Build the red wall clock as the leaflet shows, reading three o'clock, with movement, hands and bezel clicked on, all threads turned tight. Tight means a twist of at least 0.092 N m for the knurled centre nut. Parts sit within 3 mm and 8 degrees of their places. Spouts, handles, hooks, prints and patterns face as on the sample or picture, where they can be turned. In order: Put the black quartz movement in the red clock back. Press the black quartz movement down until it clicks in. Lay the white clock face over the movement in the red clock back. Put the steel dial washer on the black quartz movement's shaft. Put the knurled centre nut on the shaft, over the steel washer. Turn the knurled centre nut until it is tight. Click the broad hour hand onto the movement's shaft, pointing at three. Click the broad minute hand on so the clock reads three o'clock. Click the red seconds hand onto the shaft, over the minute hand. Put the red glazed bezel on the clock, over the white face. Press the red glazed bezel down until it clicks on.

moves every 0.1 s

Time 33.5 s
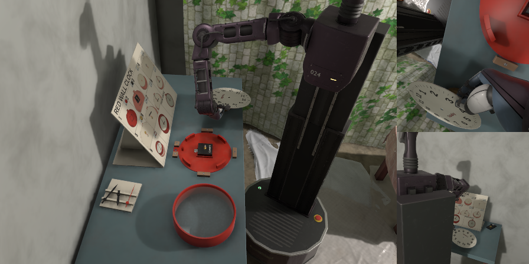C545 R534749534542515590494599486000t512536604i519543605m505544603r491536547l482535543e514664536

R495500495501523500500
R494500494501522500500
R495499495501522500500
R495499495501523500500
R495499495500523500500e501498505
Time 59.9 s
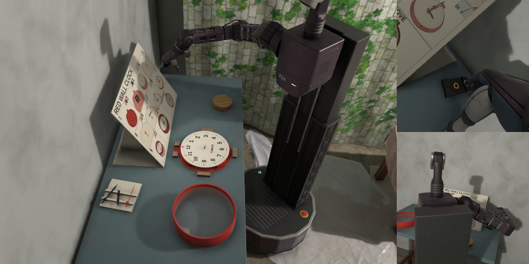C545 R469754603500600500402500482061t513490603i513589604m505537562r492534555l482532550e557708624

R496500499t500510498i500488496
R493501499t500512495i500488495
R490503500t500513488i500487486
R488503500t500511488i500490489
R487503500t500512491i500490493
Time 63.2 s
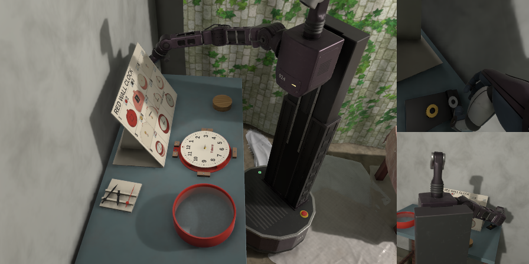C545 R444762605500600500402500482017t514518591i514560591m505537563r492534556l482533550e532706610

R499512498
R499513498500500501500
R501511498
R501507499
R501503499
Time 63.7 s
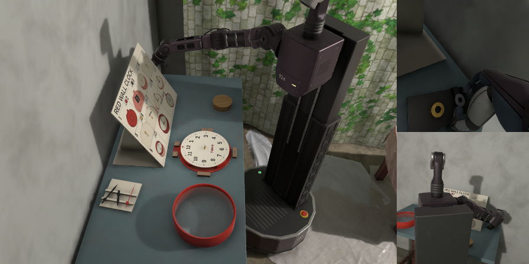C545 R443767605500600500402500482017t514518591i514560591m505537563r492534556l482533550e531709606

hold
hold
Rt501505500i501495501
hold
hold
Rt500503500i500495500
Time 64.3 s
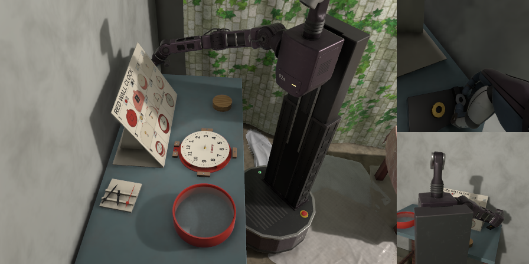C545 R443768605500600500402500482011t514523591i515555592m505537563r492534556l482533550e531710606

Ri500494500
Rt499498500
Rt500499499i500499499
Rt501503498i501497498m500500498r500500498l500500498
Rt500502499i500499498m500500497
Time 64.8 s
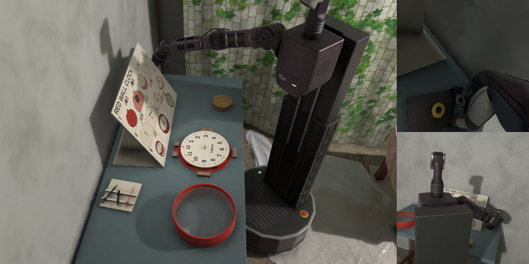C545 R443768605500600500402500482009t514522590i515552592m505536562r492534555l482533550e531710606

Rt500503499i500497499r500500497
Rm500500497l500500498
Rr500500498
Rm500500498r500501498
R501499499
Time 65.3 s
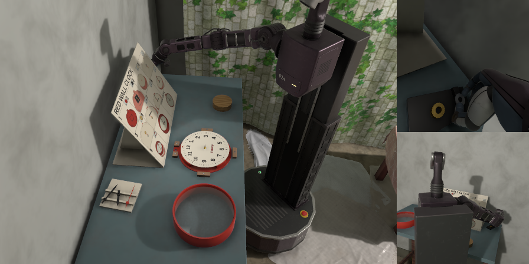C545 R443767605499600500402500482008t515524591i515552592m505537558r492534551l482533547e531710606

R501496499
R503491499500499500500
R506485500
R515482501500497500500
R526483501500494500500
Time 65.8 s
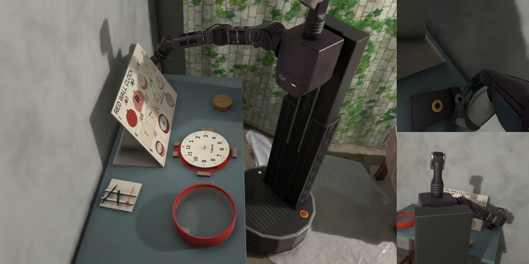C545 R448761605500600500402500479008t515524591i515552592m505536558r492535551l482533547e535706611

R539487497499491500500e534492528
R549492493499488500500e544508523
R555496489500486500500i501495498m500500499l501501499e549515518
R555497481501486500500t500502499r500500499
R552498471500486499500m500501498l500501498
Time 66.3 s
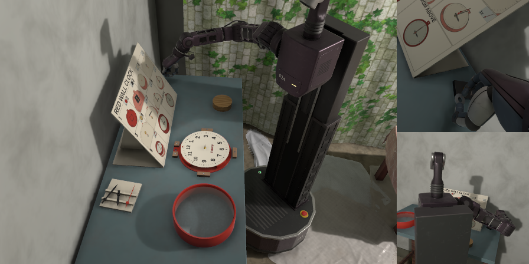C545 R474758599499600500410499457008t515524591i515552592m505537557r492535551l482534546e557708623

R547499462500486499500t500503498i501494497r500501498
R542500456500486499500m500501498
R538499451499486500500l500500499
R533499447499487500500i501495497r500500499
R529499445500488499500
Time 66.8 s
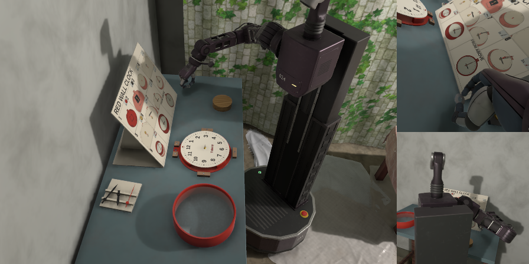C545 R493757578498600500421499438008t515524591i515552592m505538555r492535549l482534545e569711625

R526499444500488499500
R523499442499488499500
R520499441499488500500e474503492
R518498441499488500500e467501490
R516498440499489500500e463507483
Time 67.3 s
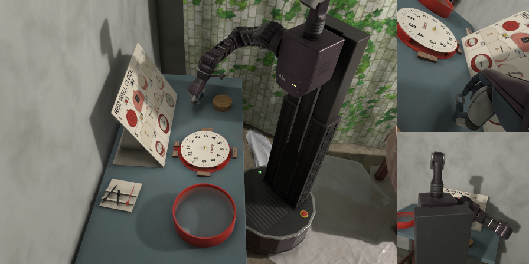C545 R507757546499600500438499421008t515524591i515552592m505538555r492535548l482534544e559714621

R514499439500489500500e461516474
R512499438500488500500e463524464
R510498438499488500500
R508498437499488500500e467524452
R506499437499488500500e462512452
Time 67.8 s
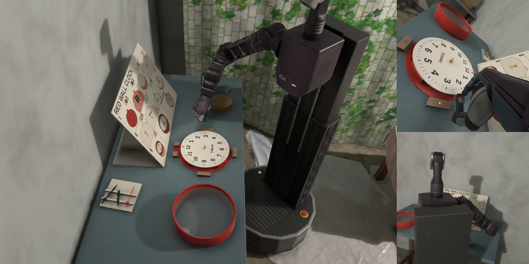C545 R513756517499600500454499411008t515524591i515552592m505538555r492535548l482534544e541725601

R504500438500488500500e460502452
R502500441500488500500e466500451
R501502448499488500500e474499457
R500505459499490500500e483500465
R500506472499494500500
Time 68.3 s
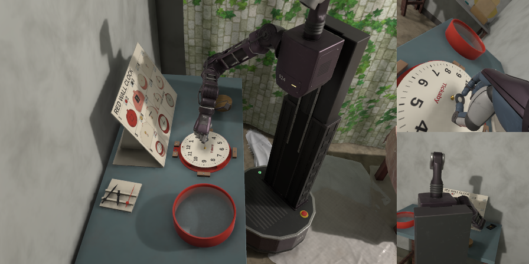C545 R514758488499600500474500403008t515524591i515552592m505538555r492535548l482534544e526726577

R500506485500497500500
R500504494
R501502498
hold
hold
hold
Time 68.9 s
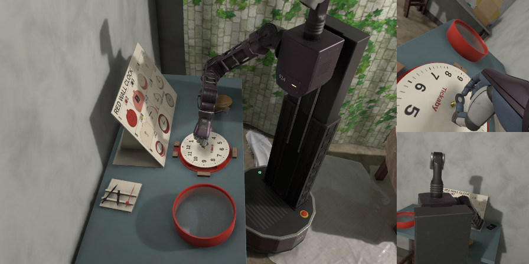C545 R514759485499600500476500403008t515524591i515552592m505538555r492535548l482534544e525728574

R500502500
R499505500
R499509500
R500512500
R500511500
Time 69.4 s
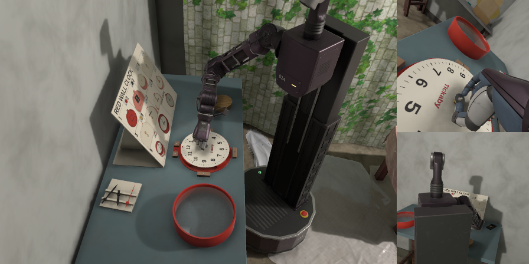C545 R513764486499600500476500403008t515524591i515552592m505538555r492535548l482534544e526729574

R500508499
R501506499
R501504499t499503498m500500499
R501502500
Rt499502499i501496499
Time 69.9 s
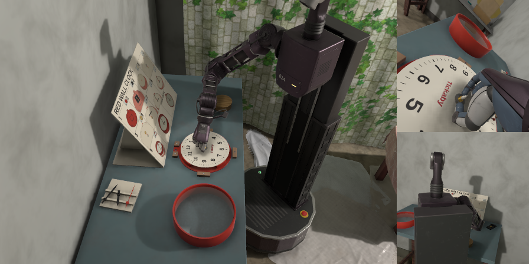C545 R513766486499600500476500403008t514524591i515552592m505538554r492535548l482534544e527729574

Rt500501500i500499500m500500501
R501499499t500499500i500501500m500500501
Rt500496500i499503500
Ri499504500
Rt500499500i499504500m500499503r500500502l500500501
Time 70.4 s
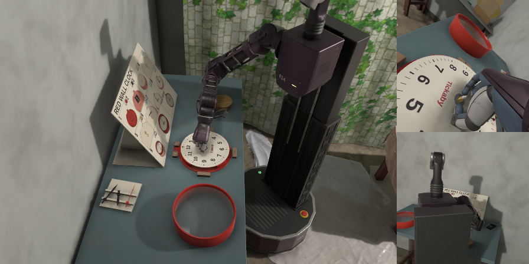C545 R513766486499600500476500403012t514521591i514554592m505538555r492535548l482534544e527729574

Rm500499504l500500503
Rm500500505r500499505
Rm500500505l500500503
R501499500r500499504
R501498500l501499503
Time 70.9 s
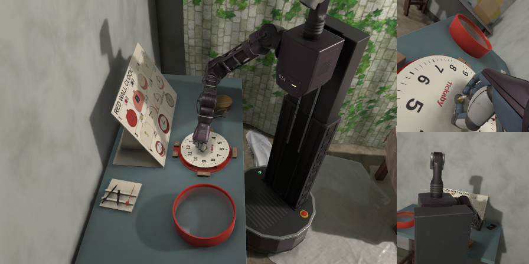C545 R513766486499600500476500403012t514522591i514557592m505537562r492534554l482534548e527729574

Rr500500502
hold
hold
R501495499
R501490500
R501484504
